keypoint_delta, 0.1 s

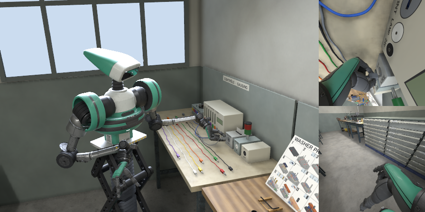R -186 758 1096, 43 80 -41, -70 1 -72, 72, tips 15 -12 123, 15 106 124, 6 43 74, -10 40 66, -22 39 60. L 411 779 1692, 80 0 -60, 10 -99 13, 2, tips 13 -37 123, 15 -64 126, 6 -45 62, -10 -43 55, -22 -42 50. Base. Camera 850, -1 30 95, 100 5 0

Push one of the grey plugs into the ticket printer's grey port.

R500500500497500497503500503t500500500i500500500m500500500r500500500l500500500 L496501499500504500501495501t503496499i502512497m500500500r500499500l501500501 B500500500
